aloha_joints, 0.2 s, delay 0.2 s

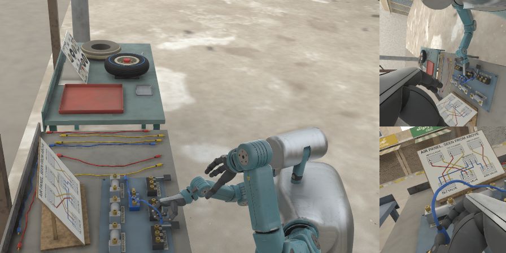R joints 34 20 -29 112 29 -55 75, 567 -36 944, 20 84 -51, 97 -23 -1, 2, tips 18 35 106, 18 58 108, 6 45 62. L joints 149 54 -70 83 125 -102 -49, 388 277 1392, 58 5 -81, 0 100 6, 96, tips 15 12 123, 21 -106 124, 4 -106 125. Torso joints 263. Base. Camera 389 1307 2153, 6 -87 -49, -99 -10 7
[2.604, 0.944, -1.221, 1.444, 2.184, -1.780, -0.853, 1.00, 0.015, 0.012, 0.123, 0.021, -0.106, 0.124, 0.004, -0.106, 0.125, 0.593, 0.348, -0.505, 1.949, 0.499, -0.969, 1.311, 0.02, 0.018, 0.035, 0.106, 0.018, 0.058, 0.108, 0.006, 0.045, 0.062, 0.263, 0.000, 0.000, 0.000]

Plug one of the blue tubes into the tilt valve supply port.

[2.602, 0.945, -1.221, 1.447, 2.184, -1.778, -0.853, 1.00, 0.015, 0.012, 0.123, 0.021, -0.106, 0.124, 0.004, -0.106, 0.125, 0.598, 0.264, -0.575, 1.838, 0.465, -0.870, 1.276, 0.00, 0.018, 0.043, 0.102, 0.019, 0.051, 0.104, 0.006, 0.045, 0.063, 0.263, 0.000, 0.000, 0.000]
